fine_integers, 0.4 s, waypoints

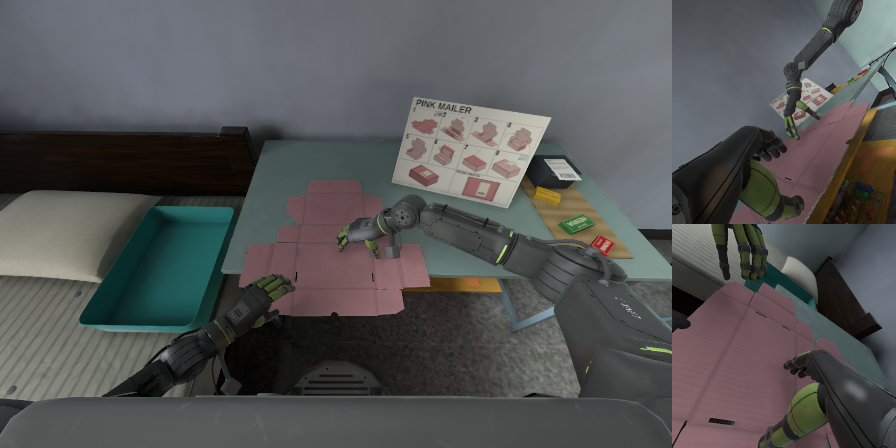R 463 -68 817, -1 -3 -100, 28 96 -3, 96, tips 15 -9 124, 21 103 125, 4 103 125, -13 104 122, -28 103 103. L 309 137 834, 47 -44 -76, -57 51 -64, 65, tips 15 -7 124, 21 -87 125, 4 -87 125, -12 -88 122, -27 -89 109. Base. Head 0 53. Camera 96 1 1433, 61 0 -80, 0 -100 0
46331,-6775,81722,-4381,-31097,545,9600,1485,-918,12392,2120,10343,12496,398,10318,12536,-1256,10414,12180,-2822,10312,10298,30918,13671,83447,-11136,24822,-9133,6452,1519,-745,12417,2074,-8709,12509,418,-8685,12520,-1229,-8802,12151,-2716,-8920,10883,0,0,0,13,9183

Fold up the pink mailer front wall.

45955,-3443,79570,-1354,-31383,302,9582,1485,-1218,12292,2118,10463,12423,398,10618,12536,-1256,10714,12180,-2823,10412,10198,29528,10129,78934,-10712,23500,-10736,6499,1531,-708,12446,2070,-8751,12482,419,-8720,12522,-1230,-8723,12151,-2721,-8932,10878,3,2,2,16,9181
